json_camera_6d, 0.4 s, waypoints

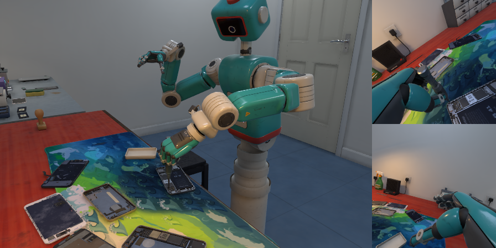R -111 -187 921, -4 82 -57, -86 -32 -40, 63, tips 10 -8 81, 14 69 82, 3 70 83, -8 70 80, -19 69 68. L -39 82 620, -23 75 63, 88 -11 46, 5, tips 9 -19 82, 11 -39 83, 4 -30 43, -6 -28 37, -14 -27 35. Camera 1108, -1 -95 -31
{"right": {"position": [-0.111, -0.187, 0.921], "rotation": [0.507, -0.475, -0.720, -0.861, -0.317, -0.397], "gripper": 0.063, "thumb": [0.010, -0.008, 0.081], "index": [0.014, 0.069, 0.082], "middle": [0.003, 0.070, 0.083], "ring": [-0.008, 0.070, 0.080], "little": [-0.019, 0.069, 0.068]}, "left": {"position": [-0.039, 0.082, 0.620], "rotation": [-0.412, -0.657, 0.632, 0.882, -0.112, 0.458], "gripper": 0.005, "thumb": [0.009, -0.019, 0.082], "index": [0.011, -0.039, 0.083], "middle": [0.004, -0.030, 0.043], "ring": [-0.006, -0.028, 0.037], "little": [-0.014, -0.027, 0.035]}}

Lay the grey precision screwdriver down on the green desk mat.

{"right": {"position": [-0.111, -0.187, 0.921], "rotation": [0.507, -0.475, -0.719, -0.861, -0.319, -0.397], "gripper": 0.063, "thumb": [0.010, -0.008, 0.081], "index": [0.014, 0.069, 0.082], "middle": [0.003, 0.070, 0.083], "ring": [-0.008, 0.070, 0.080], "little": [-0.019, 0.069, 0.068]}, "left": {"position": [-0.040, 0.083, 0.622], "rotation": [-0.167, -0.686, 0.708, 0.978, -0.025, 0.207], "gripper": 0.000, "thumb": [0.012, -0.029, 0.079], "index": [0.012, -0.030, 0.079], "middle": [0.004, -0.030, 0.043], "ring": [-0.006, -0.028, 0.037], "little": [-0.014, -0.027, 0.035]}}
